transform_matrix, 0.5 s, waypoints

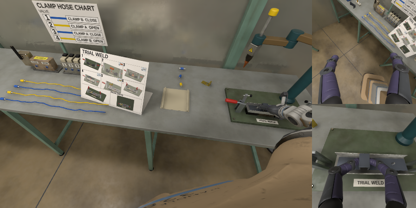R 246 -799 933, 58 -48 -66, -61 -79 3, 19, tips 0 -18 145, 0 19 146. L 325 443 1352, 68 1 -73, 20 -97 17, 126, tips 0 75 146, 0 -74 147. Base. Head -28 50. Camera 79 -38 1558, 57 -30 -77, -47 -88 0
right matrix: 0.539 -0.614 0.576 0.246 -0.388 -0.788 -0.477 -0.799 0.747 0.034 -0.664 0.933; gripper: 0.019; thumb: 0.000 -0.018 0.145; index: 0.000 0.019 0.146
left matrix: 0.706 0.196 0.680 0.325 0.262 -0.965 0.006 0.443 0.657 0.174 -0.733 1.352; gripper: 0.126; thumb: 0.000 0.075 0.146; index: 0.000 -0.074 0.147
base: 0.000 0.000 0.000
head: -0.489 0.871

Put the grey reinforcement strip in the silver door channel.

right matrix: 0.539 -0.615 0.575 0.246 -0.389 -0.788 -0.477 -0.798 0.747 0.033 -0.664 0.927; gripper: 0.006; thumb: 0.000 -0.016 0.145; index: 0.000 0.018 0.146
left matrix: 0.706 0.196 0.680 0.324 0.262 -0.965 0.006 0.444 0.658 0.174 -0.733 1.352
head: -0.487 0.871
